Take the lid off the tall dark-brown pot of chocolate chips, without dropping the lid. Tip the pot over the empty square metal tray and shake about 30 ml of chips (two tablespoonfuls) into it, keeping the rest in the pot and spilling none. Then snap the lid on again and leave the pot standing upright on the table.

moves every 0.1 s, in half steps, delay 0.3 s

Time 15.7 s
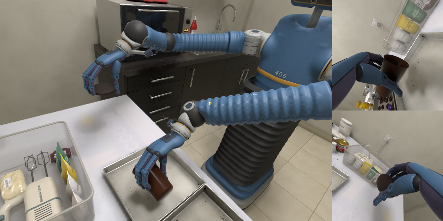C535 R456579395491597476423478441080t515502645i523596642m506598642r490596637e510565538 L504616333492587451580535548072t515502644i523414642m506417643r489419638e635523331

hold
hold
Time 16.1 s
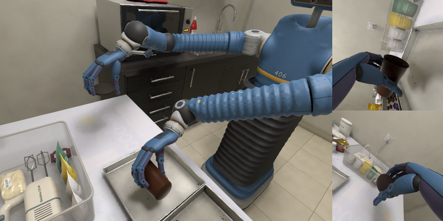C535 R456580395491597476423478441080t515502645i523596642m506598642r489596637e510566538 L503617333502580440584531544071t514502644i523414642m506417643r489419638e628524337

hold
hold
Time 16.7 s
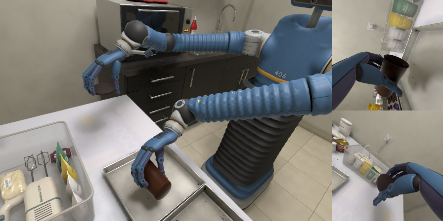C535 R456579395491597476423478441080t515502645i523596642m506598642r489596637e510566538 L503617334502580440584531544071t514502644i523414642m506417643r489419638e628524337

hold
L489498517498500499500
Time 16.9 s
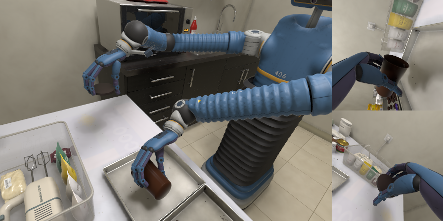C535 R456579395491597476423478441080t515502645i523596642m506598642r489596637e510566538 L503617334502580440584531544071t514502644i523414642m506417643r489419638e628524337

L480498526496500498500e474536516
L507492495495500497500e505540485
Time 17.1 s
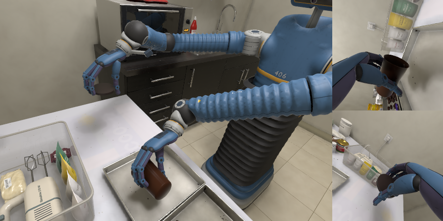C535 R456579395491597476423478441080t515502645i523596642m506598642r489596637e510566538 L503617334501580440584531544071t514502644i523414642m506417643r489419638e628524337

R503496499 L538488456496500496500e533518465
R506494496500500500500 L513492487497500496500e498510499
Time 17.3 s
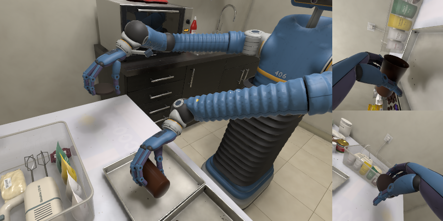C535 R456579395491597476423478441080t515502645i523596642m506598642r489596637e510566538 L501617336502580440584531544071t514502644i523414642m506417643r489419638e626525338

L473496536496500498500e461536528
R500500504 L491498518e488546501
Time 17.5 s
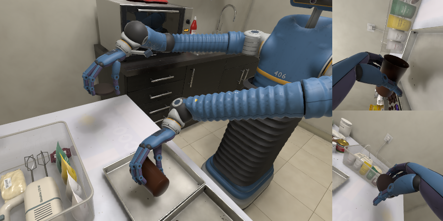C535 R456580395491597476423478441080t515502645i523596642m506598642r489596637e510566538 L503617334503579438585531543071t514502644i523414642m506417643r489419638e627528337

L531498469e527528469
L520490488e510508489
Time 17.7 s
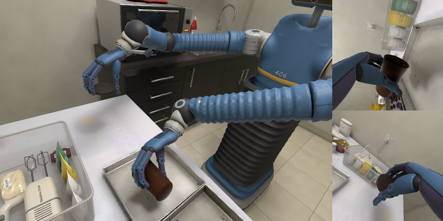C535 R457578395491597476423478441080t515502645i523596642m506598642r489595637e510565538 L503616334504578438585530543071t514502644i523414642m506417643r489419638e629528335

R509486496t502528502r501496500 L493498537e473512522
L516500522e494508504
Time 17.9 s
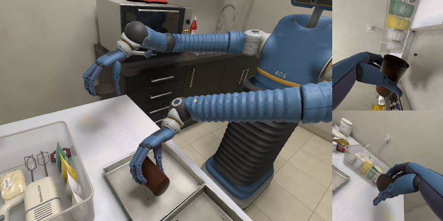C535 R456581396491597476423478441080t515502645i523596642m506598642r489595637e510566538 L503617334505577437585530543071t514502644i523414642m506417643r489419638e627533336

R502502501 L554494478e535494471
L537492494
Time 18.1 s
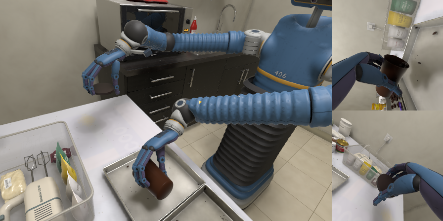C535 R456579396491597476423478441080t515502645i523596642m506598642r489595637e510565538 L504616334504578437585530543071t514502644i523414642m506417643r489419638e630532333

R504488500 L501496538t501479503m499514496r501504500
L520504523
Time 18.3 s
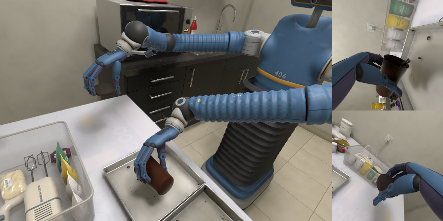C535 R457580395491597475423478440080t516502645i523596642m506598642r489595637e510566537 L507617335505577437585530543071t514502644i523414642m506417643r489419638e629532334

R501500498 L553492475e537492472
L537492494e514494489
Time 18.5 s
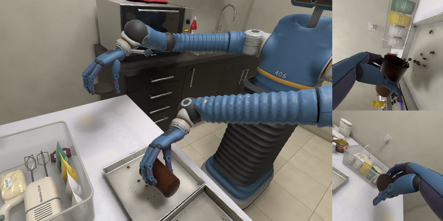C535 R456578396491597475423478441080t516502645i523596642m506598642r489595637e510565538 L509616336504578437585531542071t514502644i523414642m506417643r489419638e633530331

R504492500 L502500539e472512520
L518498522e494506504
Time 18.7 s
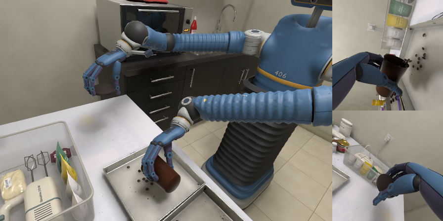C535 R456580395491597475423478441080t516502645i523596642m506598642r489595637e510566538 L512617337504577437585530543070t515501645i523414643m505417643r490419638e632532331

R502502501t500529502 L554492473e540494471
L539490475
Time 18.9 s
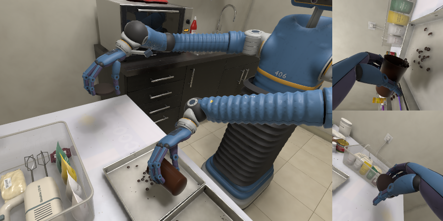C535 R456578395491597475423478441080t516502645i523596642m506598642r489595637e511565538 L514616340504577437585530543070t515501645i523414643m505417643r490419638e633530330

R505490498 L502496510
L485500521
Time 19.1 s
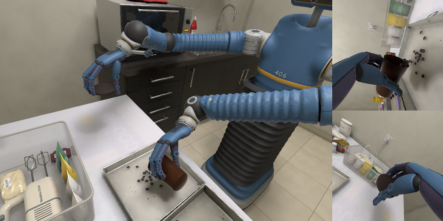C535 R456580395491597475423478441080t516502645i523596642m506598642r489595637e510565538 L517616339504577437585530543070t515501645i523414643m505417643r490419638e634530330

R502500501 L493498510
hold
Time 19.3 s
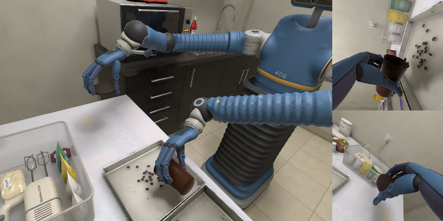C535 R456579396491597476423478441080t515502645i523596642m506598642r489595637e510566538 L520616337504578437585530543070t515501645i523414643m505417643r490419638e639529326

R504494502 L504496500
hold
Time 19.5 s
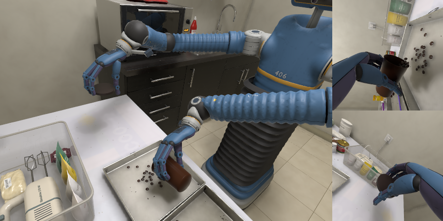C535 R456579395491597476423478441079t515503645i523596642m506598642r489595637e510566538 L518616339504577437585530543070t515501645i523414643m505417643r490419638e637530328

hold
R503496499
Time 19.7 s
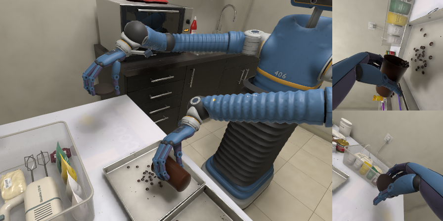C535 R456579395491597475423478441079t515503645i523596642m506598642r489595637e510566538 L518616339504577437585530543070t515501645i523414643m505417643r490419638e637529328

L503498499
hold
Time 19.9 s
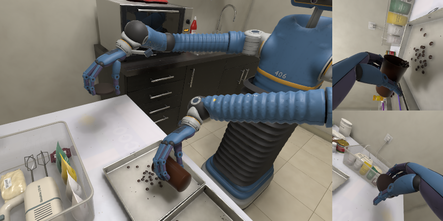C535 R456579395491597476423478441079t515503645i523596642m506598642r489595637e510566538 L519616339504577437585530543070t515501645i523414643m505417643r490419638e637530328

hold
hold
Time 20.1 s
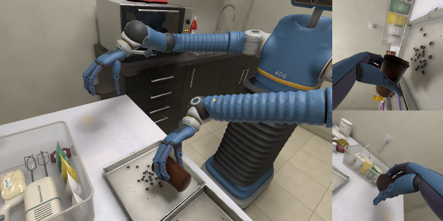C535 R456579395491597476423478441079t515503645i523596642m506598642r489595637e510566538 L519616339504577437585530543070t515501645i523414643m505417643r490419638e637530328

L499500520t499480502m500514496
L503502530
L536494500e513494491
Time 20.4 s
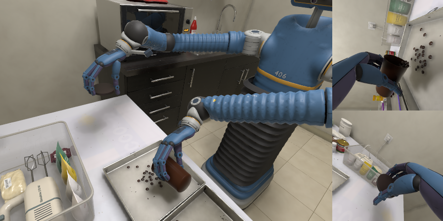C535 R456579395491597476423478441079t515503645i523596642m506598642r489595637e510566538 L519617339504577437585530543070t515501645i523414643m505417643r490419638e637530328

L563486465e548484468
L530490489
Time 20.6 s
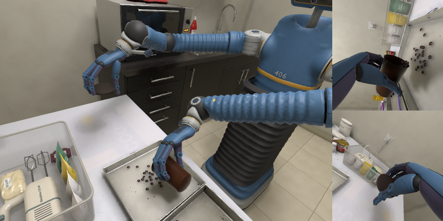C535 R456579395491597476423478441079t515503645i523596642m506598642r489595637e510566538 L518617341504578437585530543071t515501644i523414643m505417643r490419638e636530328

R505498498 L484506528
L489496499e487508507
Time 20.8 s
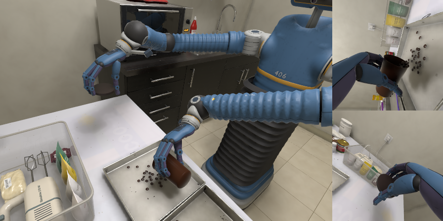C535 R456580395491597475423478441079t515503645i523596642m506598642r489595637e510566538 L521617342504577437585530543071t515502644i523414643m505417643r490419638e637529328

R499498502 L519488449e531494480
L501492462
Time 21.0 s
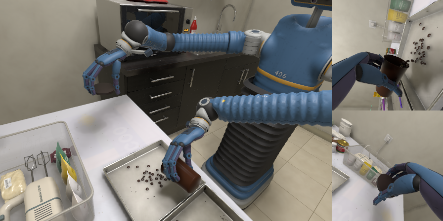C535 R457579396491597476423478441079t515503645i523596642m506598642r489595637e510566538 L526617340504578437585530543071t514502644i523414643m505417643r490419638e641528325

R507492499 L467504508
L481498488e485512508
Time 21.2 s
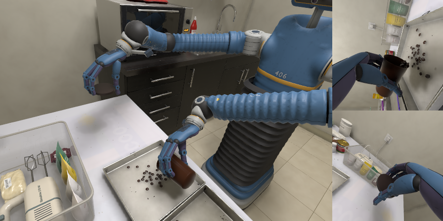C535 R456580395491597475423478441079t515503645i523596642m506598642r489595637e510566538 L524617339505577437585530543071t514502644i523414643m505417643r490419638e642528325

R501498498 L519488445e531496480
L519490458
